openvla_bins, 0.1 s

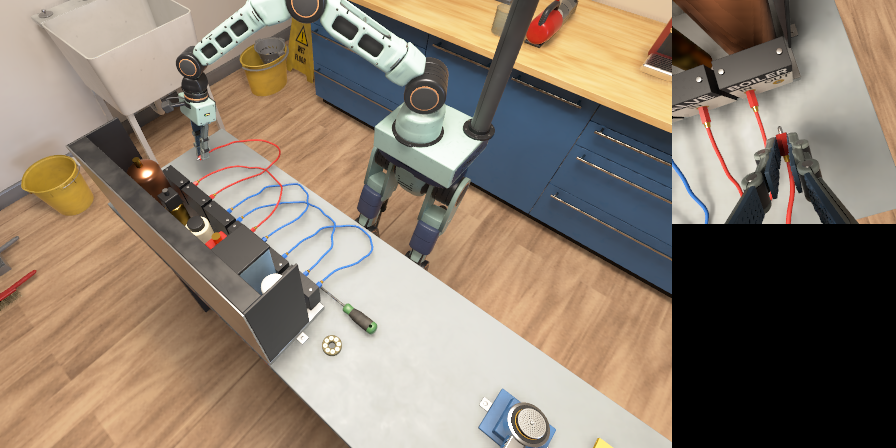R -417 -226 1214, -15 70 69, -71 -56 42, 12. Base. Camera 976, -2 -57 -82

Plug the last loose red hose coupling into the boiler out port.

121 135 135 128 127 126 1 128 128 128
